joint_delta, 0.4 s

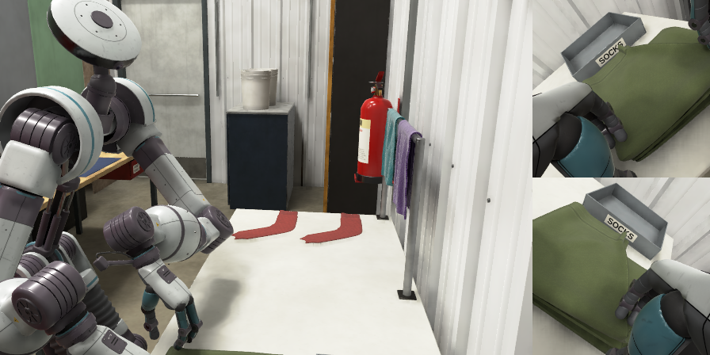R joints 6 27 49 122 51 -96 -22, 394 -604 893, -8 -1 -100, 100 4 -8, 43, tips 21 26 153, 30 90 154, 6 90 154. L joints 65 -11 -83 105 12 -111 79, 391 -366 886, -9 2 -100, -97 20 9, 43, tips 21 -27 153, 30 -90 155, 6 -90 155. Torso joints 490. Base. Camera 727 -1261 1502, -12 96 -26, 99 13 0

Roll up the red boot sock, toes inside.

R523534482505521465516499t500500500i500500500m500500500 L577516493520597505538499t500500500i500500500m500500500 B500500500
